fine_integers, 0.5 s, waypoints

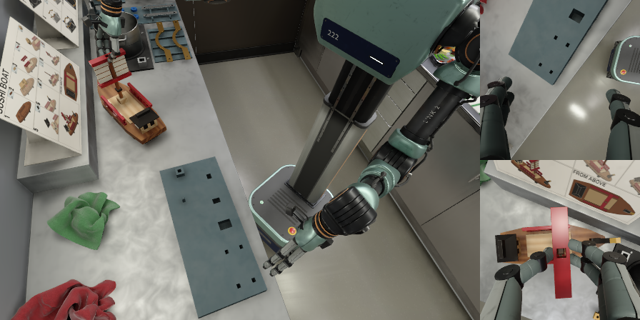R 538 -646 272, 34 -6 -94, -3 -100 5, 16, tips 0 -15 145, 12 18 146, -12 18 147. L 558 202 210, 25 -21 -94, -97 -11 -23, 126, tips 0 75 145, 12 -74 147, -12 -74 147. Base. Camera 838 241 926, -43 -36 -83, -72 69 8
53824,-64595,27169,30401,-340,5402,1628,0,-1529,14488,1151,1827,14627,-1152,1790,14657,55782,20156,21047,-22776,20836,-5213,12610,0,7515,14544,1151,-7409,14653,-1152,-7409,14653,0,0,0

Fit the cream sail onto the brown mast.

53866,-64641,25200,30429,-210,5390,133,0,1176,13084,1152,-411,13687,-1151,-592,13571,55761,20174,21051,-22776,20834,-5222,12610,0,7515,14544,1151,-7410,14652,-1152,-7410,14652,1,2,1
